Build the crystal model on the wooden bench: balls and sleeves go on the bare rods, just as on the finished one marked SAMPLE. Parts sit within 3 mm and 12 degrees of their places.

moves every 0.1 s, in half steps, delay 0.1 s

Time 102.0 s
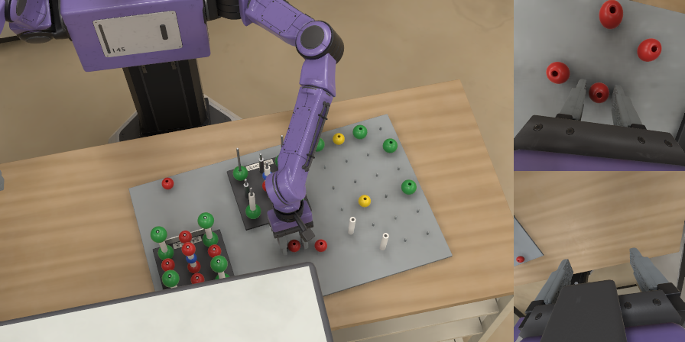C563 R329865430500600500401500487094e349805511 L500931419508596473404500471041e516854512

L500500500
hold
L500496500
L500472500
L498442503
L493410517
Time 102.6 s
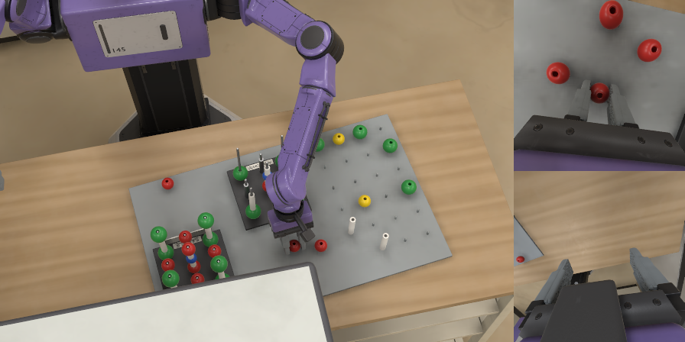C563 R329865430500600500401500487094e349805511 L500930419508596473404500471029e516854512

L484388535
L473384560
L465392581
L457410600
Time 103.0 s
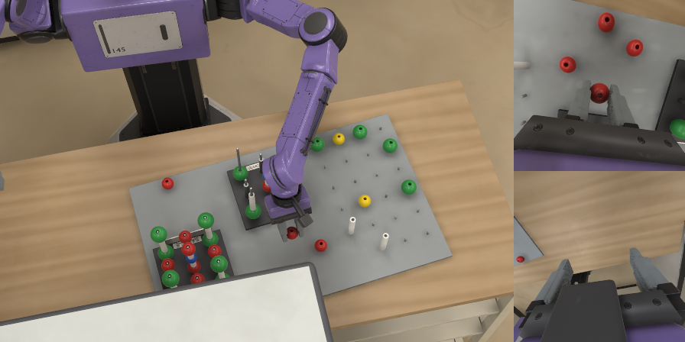C563 R329865430500600500401500487094e349805511 L498915423508596473404500471029e519847517

L452430609
L456464597
L467494575
L480510545
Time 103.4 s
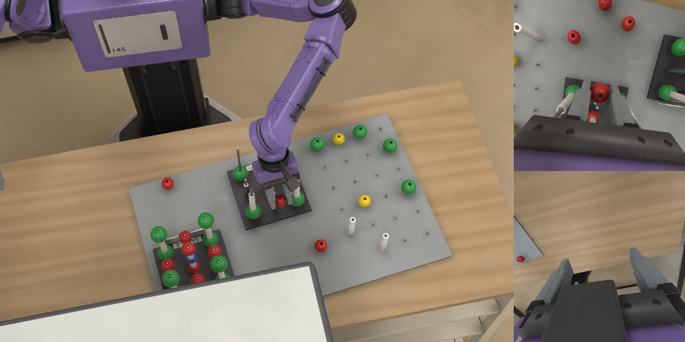C563 R329865430500600500401500487094e349805511 L491903438508596472404500471029e524841528

hold
L497506508
hold
hold
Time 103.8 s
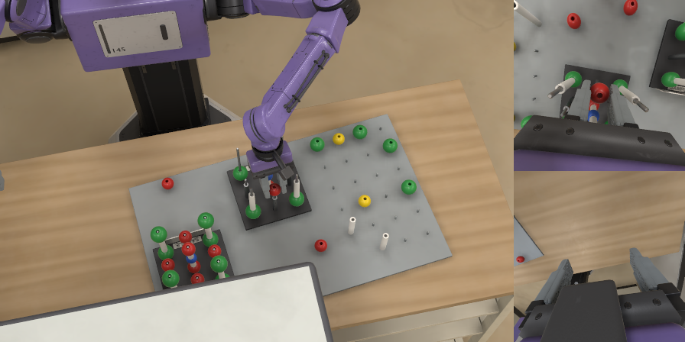C563 R329865430500600500401500487094e349805511 L489904444508596473404500471029e526841531

hold
L499502502
L499506502
L498516503
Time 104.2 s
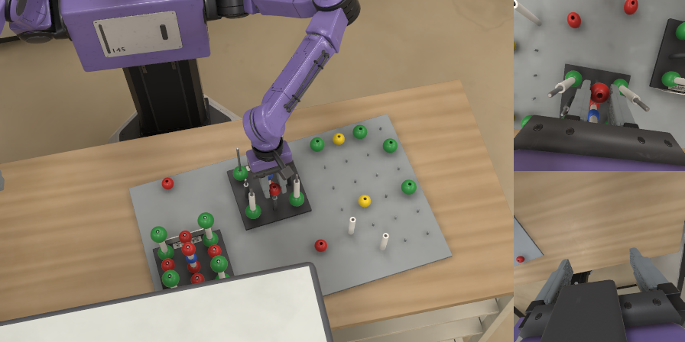C563 R329865430500600500401500487094e349805511 L489904444508596473404500471029e526841531

L500524503
L500534503
L500538500
L499532502
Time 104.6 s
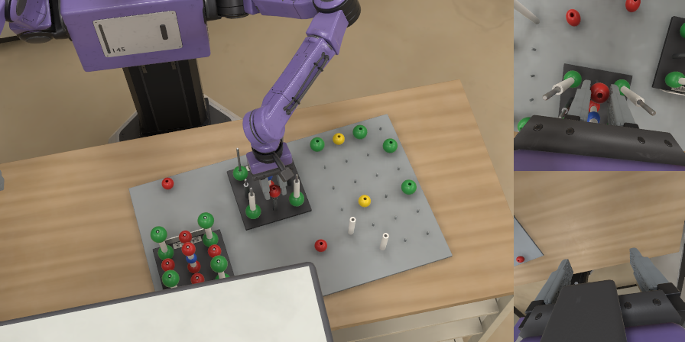C563 R329865430500600500401500487094e349805511 L489908444508596473404500471029e526842531

hold
hold
hold
hold
L499500502500500500511
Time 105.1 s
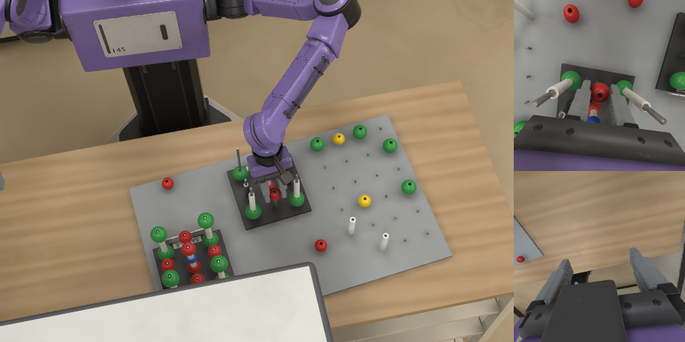C563 R329865430500600500401500487094e349805511 L489911444508596473404500471029e527844530

hold
hold
hold
L500484500
